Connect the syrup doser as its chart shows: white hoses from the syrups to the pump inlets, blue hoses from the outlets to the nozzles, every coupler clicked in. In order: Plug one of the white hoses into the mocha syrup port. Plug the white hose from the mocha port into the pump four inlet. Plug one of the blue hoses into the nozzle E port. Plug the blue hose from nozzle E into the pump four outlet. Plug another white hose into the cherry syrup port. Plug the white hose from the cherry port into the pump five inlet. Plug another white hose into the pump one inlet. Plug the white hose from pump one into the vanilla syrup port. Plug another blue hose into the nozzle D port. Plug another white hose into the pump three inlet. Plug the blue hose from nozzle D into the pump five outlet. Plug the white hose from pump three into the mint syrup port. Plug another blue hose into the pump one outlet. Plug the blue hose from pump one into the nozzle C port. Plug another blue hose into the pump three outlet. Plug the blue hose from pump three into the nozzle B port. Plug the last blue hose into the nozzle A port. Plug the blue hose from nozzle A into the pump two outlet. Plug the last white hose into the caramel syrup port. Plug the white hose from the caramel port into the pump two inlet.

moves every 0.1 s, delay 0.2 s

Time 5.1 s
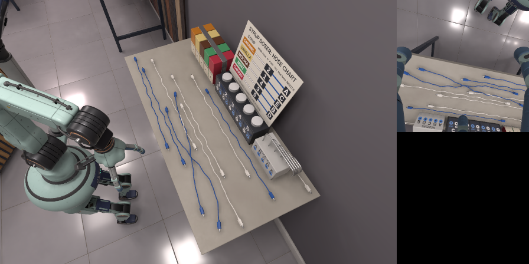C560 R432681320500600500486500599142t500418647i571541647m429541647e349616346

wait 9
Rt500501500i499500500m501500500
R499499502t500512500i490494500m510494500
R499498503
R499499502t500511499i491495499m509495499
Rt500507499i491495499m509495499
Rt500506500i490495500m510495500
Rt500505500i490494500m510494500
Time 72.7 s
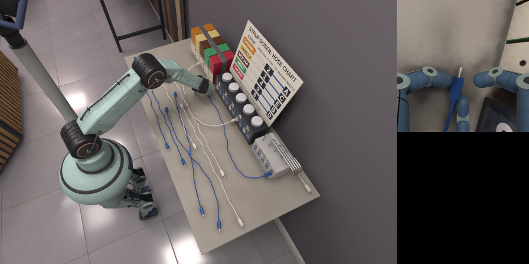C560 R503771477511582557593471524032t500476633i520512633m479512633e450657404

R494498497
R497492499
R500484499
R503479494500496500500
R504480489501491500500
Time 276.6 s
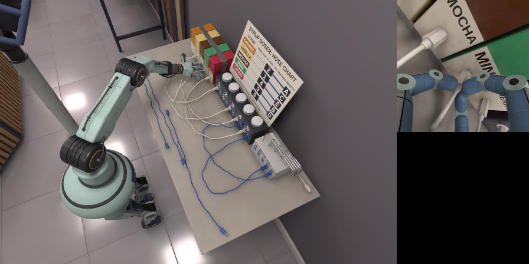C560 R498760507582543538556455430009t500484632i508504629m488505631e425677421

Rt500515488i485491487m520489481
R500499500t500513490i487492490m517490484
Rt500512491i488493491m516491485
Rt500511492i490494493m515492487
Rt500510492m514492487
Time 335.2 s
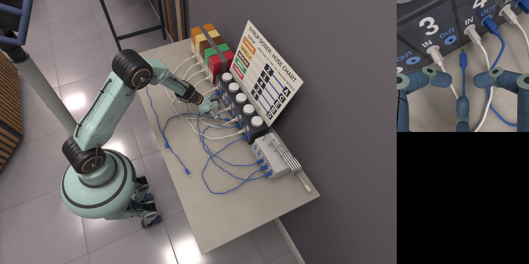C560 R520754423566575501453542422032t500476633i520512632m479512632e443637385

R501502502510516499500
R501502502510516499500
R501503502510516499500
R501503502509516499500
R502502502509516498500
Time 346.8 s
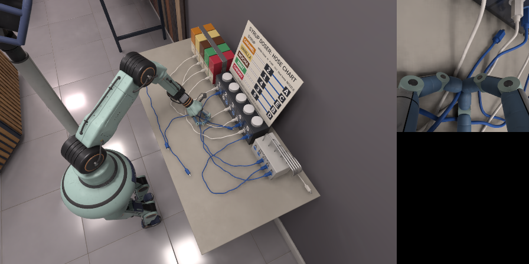C560 R508771421567568472498464407000t500491633i504502634m492507632e441654402

R492490503t500509493i489494489m510492491
R490489504t500506496i492496493m507494495
R488488505t500504498i495497496m504496498
R487488506
R487490506
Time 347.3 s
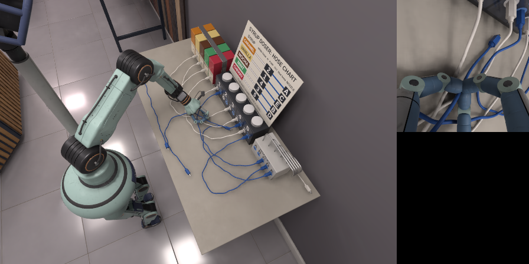C560 R505767422568568472499464407000t500493632i504502633m493506632e438650401

R488492506
R493496503
R498499501
R500500500
hold
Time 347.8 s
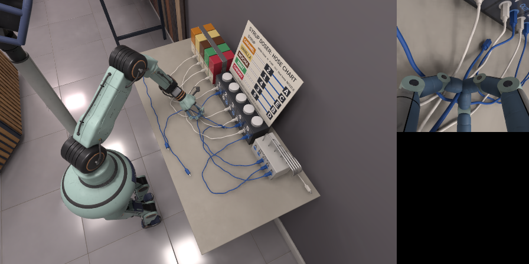C560 R499763425568568472498464407000t500492633i504503633m493506632e434646402

R499500500
R494498502
R489496505
R485493506
R482490506
R479485506
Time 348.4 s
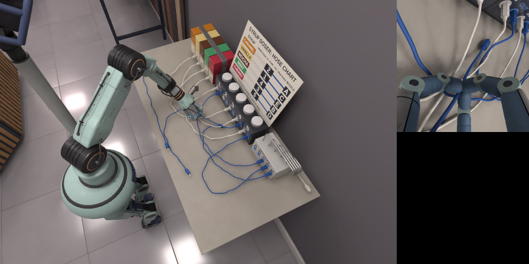C560 R496762426568568472498464407000t500492633i504503633m493506632e432645402

R478480503500501500500
R478474501500503501500
R480472499500507501500t500505497m504495496
R482474496499513500500t500506496i493496494m505495495
R482476494499517500500i492495493m506494495
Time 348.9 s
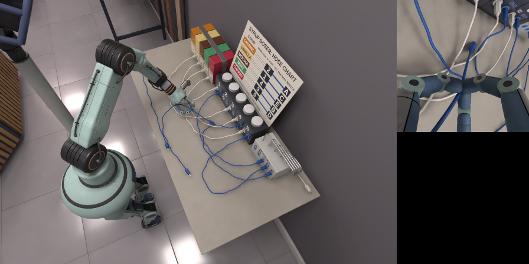C560 R485752428567568471497464407000t500492633i504503633m493506632e424638400

R482481491500519500500t500507495i491495492m507493494
R481485487500520500500t500508495i490494491m508493493
R482491483500520501500t500509494i489494490m509492492
R482496480500520501500
R480503480499520500500
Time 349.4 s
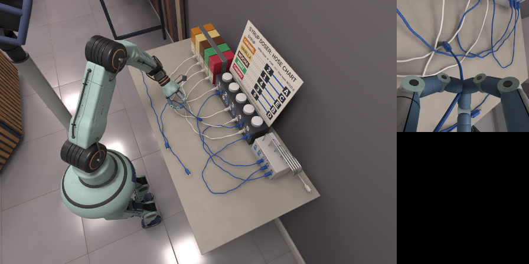C560 R475741423556568453470464412000t500492632i504503633m493506632e420633398

R479509483499518500500
R481518492499512501500
R483525501500507501500t500507495i491494492m508493494
R486530510t500505497i494496495m505495496
R488531515t500504498i495497496m503496497
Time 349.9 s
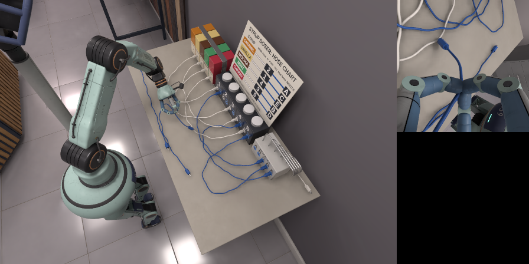C560 R464743414538568438444463425000t500493632i504503633m494506632e421635399

R490530516
R490530515
R491528514
R491525513
R492521511
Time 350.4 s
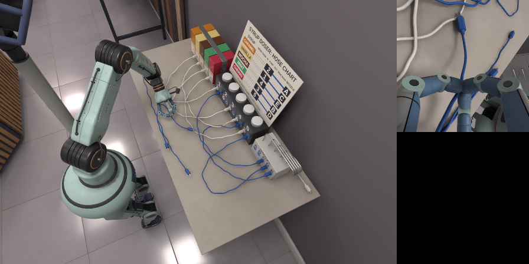C560 R457760420537568437443463427000t500492633i504503633m493506632e420647410

R494518509
R496515507
R497510506
R498506503
Rt500504497i494496495m504495496
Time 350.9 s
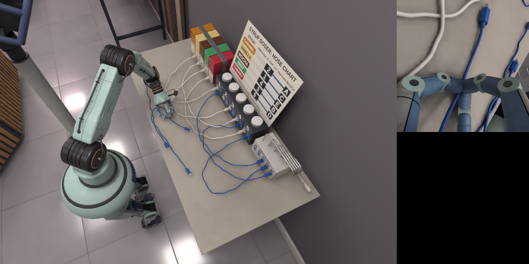C560 R453771426537568437443463427000t500492633i504503633m493506632e419657416

Rt500505497i493495494m505494496
Rt500506496i492495493m506493495
hold
R499504501t500500498i498498496m502496497
R499505501t500490501i508504498m492501499
Rt500483502i516508500m486505501
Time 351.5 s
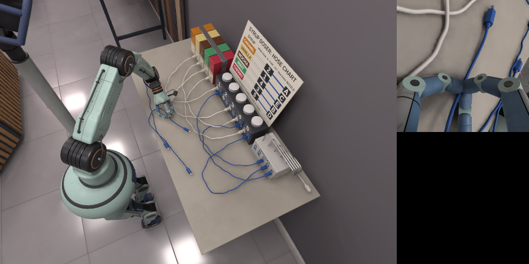C560 R453771427537569437442464427000t500493632i504503633m494507632e418658417

Rt500481503i516509501m485505502
R501504501t500480504i511506501m484505503
R501504500t500481505m485504504
R501503500t500483505m486503504
R501501500t500485504m487501503
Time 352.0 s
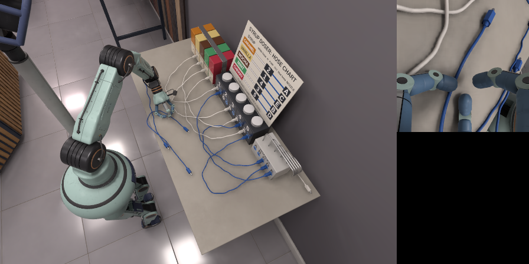C560 R452771427537569438443465426025t500482630i520512632m485512630e418657417

R501495500m489500503
R503488498t500489502i497498499m497498500
R507481493499497500500t500507497i487493492m515492492
R511478488500494500500t500519492i479488485m526487483
R512484485501489501500t500506499i503502502m503500501
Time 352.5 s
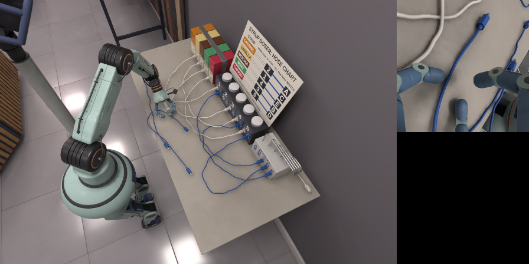C560 R453767426537569438443464426042t500465634i520511632m473513633e418655415

R512492485502485502500t500502502
R512497486502483502500i514508509
R511498487502483502500
R511497486502483502500
R511497486502483502500
